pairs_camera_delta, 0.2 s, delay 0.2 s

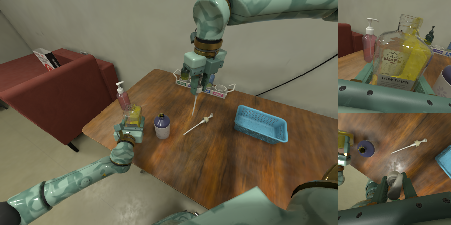R 99 -80 416, 1 68 73, 89 -34 31, 29. L -165 30 589, 1 -65 76, 100 8 5, 72. Base. Head -20 48. Camera 556, 0 -67 -74

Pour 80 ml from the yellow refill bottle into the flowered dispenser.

R: position x=-32 y=-3 z=+1 rotation rx=+0.3 ry=-1.1 rz=-1.2 grip=-6 | L: position x=-6 y=+12 z=+13 rotation rx=+0.2 ry=+1.0 rz=-4.6 grip=+32 | base forward=+0 left=+0 turn_left=+0.0 | head pan=+0.2 tilt=+0.0
